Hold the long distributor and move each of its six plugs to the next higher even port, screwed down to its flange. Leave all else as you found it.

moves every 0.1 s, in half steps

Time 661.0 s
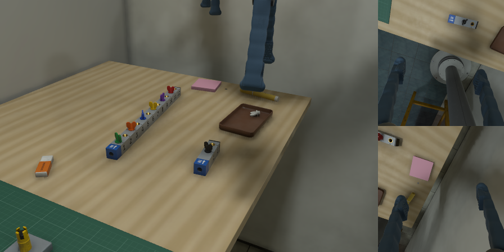C528 R519554535500600500484500599124e542507457 L531553386500600500529500596124e566505312

R500500500500500500460
R495504489500496500460
R485510471500490500460
R475520447500480500500
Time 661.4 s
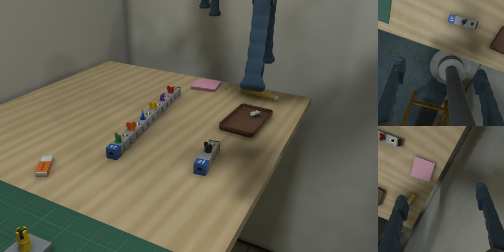C528 R518554533500600500481500598115e542507456 L531553386500600500529500596124e566505312

R464528423500472500460
R454536405500466500460
R449540392500462500462
R445542387500460500500
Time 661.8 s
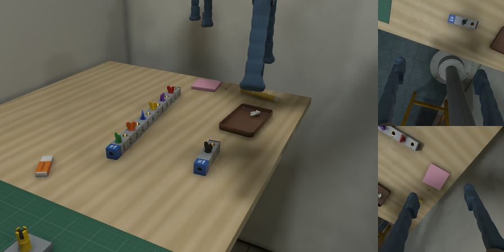C528 R510560518500600500463500593075e543511444 L531553386500600500529500596124e566505312

R444542383500458500500
R444542383500458500500
R443544381500458500500
R443544381500458500500
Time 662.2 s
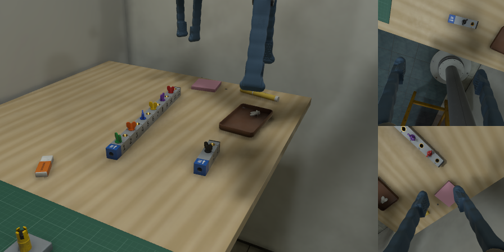C528 R501567499500600501442500582046e547516432 L531553386500600500529500596124e566505312

R443544381498458501500
R443542381498458501500
R444544383498458501500
R444544383500458500500e522516460
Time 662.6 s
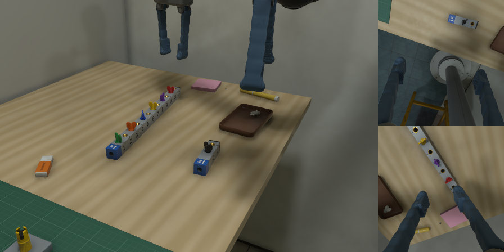C528 R492574480500600500425500566046e551520423 L531553386500600500529500596124e566505312

R444544383500458500500
R444546383498458501500
R445552389499458502500
R454560403499462502500
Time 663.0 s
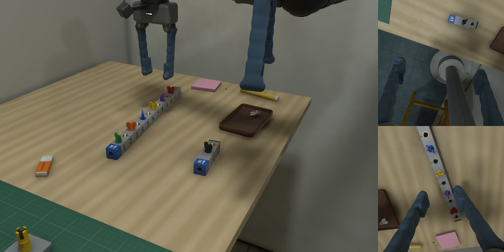C528 R483582461501600500411500546046e554523419 L531553386500600500529500596124e566505312

R467570426499466502500
R479566454499474502500
R490558478499482502500
R496538493
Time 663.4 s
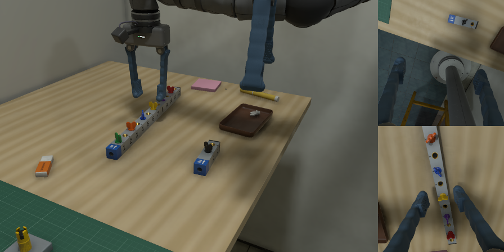C528 R479592454500600500406500533046e555528419 L531553386500600500529500596124e566505312

hold
hold
R498502501500500500500
hold
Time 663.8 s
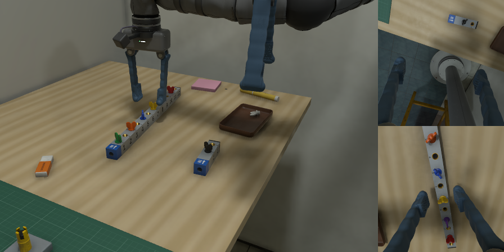C528 R479594453500600500405500532046e555529419 L531553386500600500529500596124e566505312

hold
R500500500
R500504500
R500518500
R500534500
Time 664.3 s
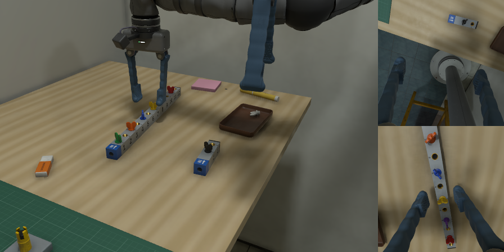C528 R479594454500600500405500532046e555530419 L531553386500600500529500596124e566505312

R500550500
R500558500
R500556500
R500544500
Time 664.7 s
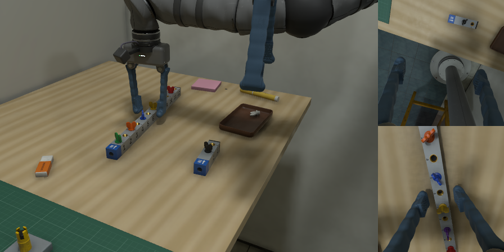C528 R479603453500600500405500532046e556534421 L531553386500600500529500596124e566505312

R501528502
hold
R500504500
R500500500500500500460
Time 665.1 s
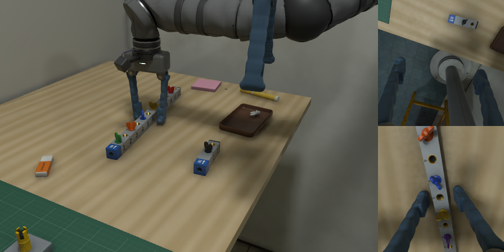C528 R479606454500600500405500532046e556535422 L531553386500600500529500596124e566505312

R500500500500500500460
R500500500500500500460
hold
R500500500500500500460
R500500500500500500475
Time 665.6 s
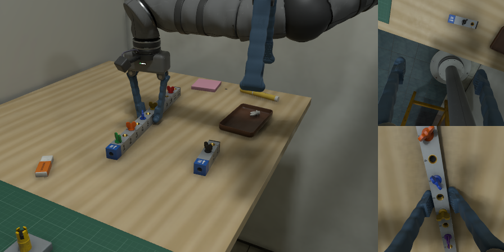C528 R479606454500600500405500532024e556535422 L531553386500600500529500596124e566505312

hold
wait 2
Re504518507
Re509536516
Re511552526
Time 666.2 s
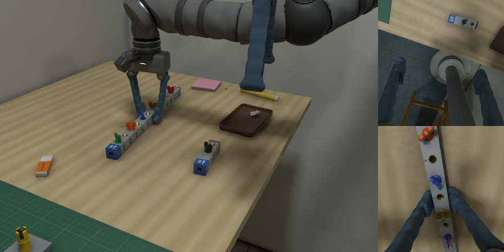C528 R479606454500600500405500533024e557538423 L531553386500600500529500596124e566505312

Re512556534
Re511556540
Re511556545
Re510552549
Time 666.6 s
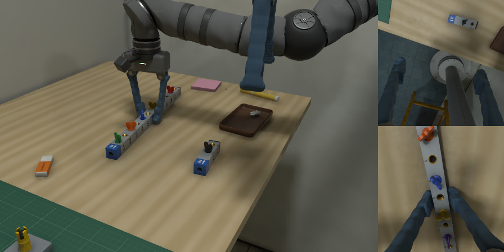C528 R479606454500600500405500532024e559547429 L531553386500600500529500596124e566505312

Re509548554
Re508544558
Re507540562
Re506536565
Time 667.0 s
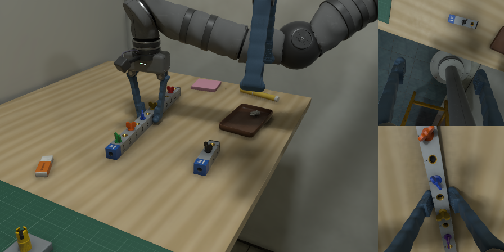C528 R479606454500600500405500532024e560554437 L531553386500600500529500596124e566505312

Re505530567
Re503524570 L500500500500500500460
R500492500e500516558 L491506496501508504460
R502480499e499506540 L476516490503518510460
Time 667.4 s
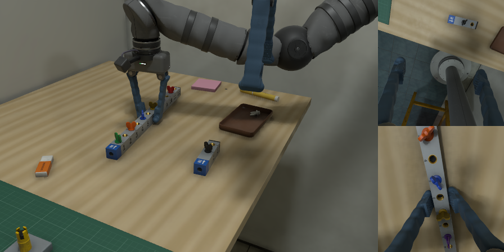C528 R479606454500600500405500532024e561558448 L531554386499600500531500595123e566505312

R504468486500496500500e499502517 L462526484507530517500
R508462471500492500500 L455532480510538520460
R516466448500484500500 L450536479510540522460
R523478427500474500500 L450536477512540521462
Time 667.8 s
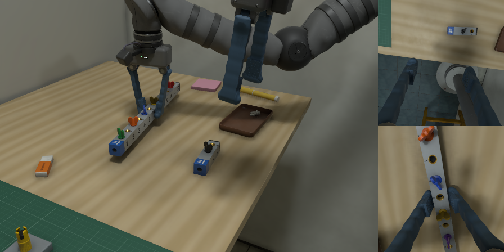C528 R481601449500600500404499527024e561559450 L523559383490599507549499587084e568516309

R529488411499464498500 L450536477512540521500
R530494402499458498500e517514472 L450534477514542521500e533598484
R532498399499456498500e517514472 L450536477514542521500
R533498397498456501500e517512470 L450536479516542520500
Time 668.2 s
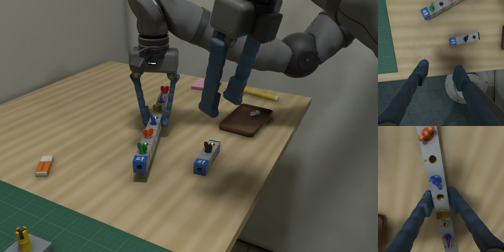C528 R486600433500600501400500504024e564561445 L515564379482597518568499573046e573531306

R534500399498458501500e517510466 L450536479518540518500
R531502404500460500500e515508465 L450536479518540518500
R525514420499468498500e514506469 L453538480519540515500
R519526443499480498500e515508473 L455540482519542515500
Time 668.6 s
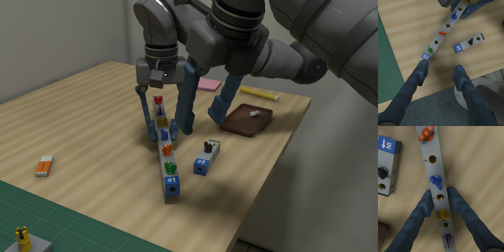C528 R490601418500600501401500483024e566563439 L507570376480592533583499555046e578544306

R511532466e515508479 L460542482521542515500
R506532484e514510484 L462544484521540515500
R502522493e509506489 L471538485518532512500
Re507504494
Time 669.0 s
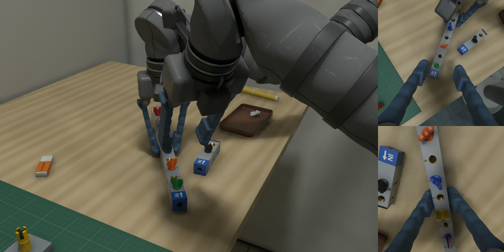C528 R491606415500600500402500481024e569564436 L502577373482587547593500536046e582551308

R500504500
L498502501
hold
L500502500500500500500
hold
R500502500500498500522 L500500500
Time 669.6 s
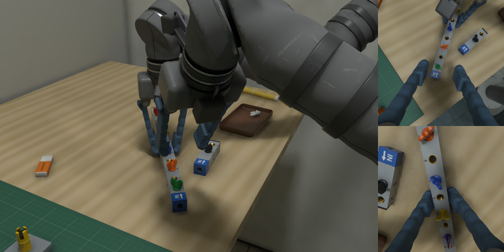C528 R491606415500600500402500481024e569564436 L501578373482586548594500535046e582553308

hold
hold
R500502500500500500500
hold
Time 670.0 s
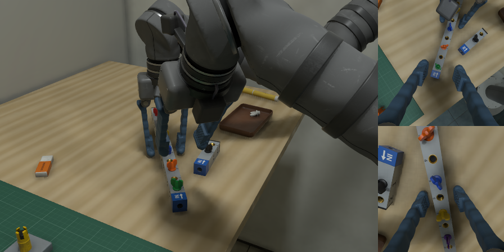C528 R491606415500600500402500481046e569564436 L501578373482586548594500535046e582553308

hold
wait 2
R500476500 L498520501504508501500
R500452500 L496540499507514502500
R498426507500506500500e470480540 L495560497511518503500
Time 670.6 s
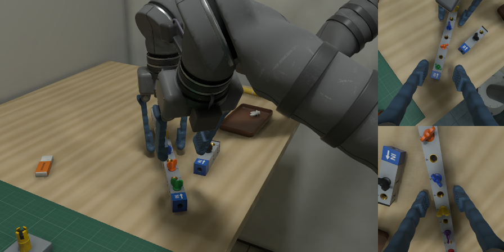C528 R491602415500600500402500481046e568564436 L501581373484585551595500530046e583554309

R494412510498512501500e448466588 L493564498511520503500
R491420534500520500483e439458623 L495562497511518503500
R486446575499530498500e452464632 L498554499507514502500
R482476613499540496500e473478616 L500540500505508503500
